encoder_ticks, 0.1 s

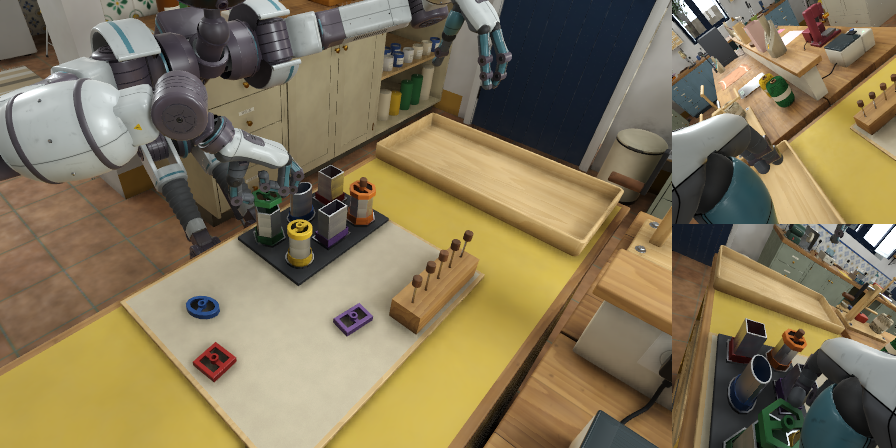R joints 132 65 -78 125 104 -63 -6, 608 -152 121, 3 3 -100, 41 91 4, 29, tips 24 24 135, 25 92 136, 9 56 79. L joints 149 67 -76 114 86 -91 44, 673 323 295, 0 0 -100, -100 4 0, 119, tips 21 14 152, 30 -130 154, 6 -130 154. Torso joints 267. Camera 1202 -523 651, -56 52 -64, 66 75 4
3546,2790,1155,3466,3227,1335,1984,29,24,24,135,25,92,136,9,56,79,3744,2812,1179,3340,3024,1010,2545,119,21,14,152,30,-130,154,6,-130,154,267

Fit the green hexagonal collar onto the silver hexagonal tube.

3537,2790,1155,3467,3231,1338,1979,14,24,30,135,25,86,134,9,56,79,3744,2812,1179,3340,3023,1010,2545,119,21,14,152,30,-130,154,6,-130,154,267
